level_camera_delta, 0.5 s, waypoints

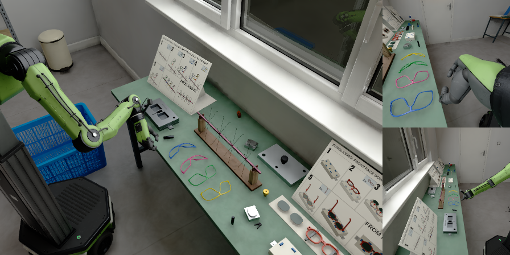R -188 1055 990, 53 85 -4, -5 -1 -100, 18, tips 17 24 106, 17 70 108, 6 43 74, -10 40 66. Base. Camera 1151, -2 69 72, 100 3 0

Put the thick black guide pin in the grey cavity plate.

R500499501500500500501t500500500i499500500m500500500r500500500 B525502603
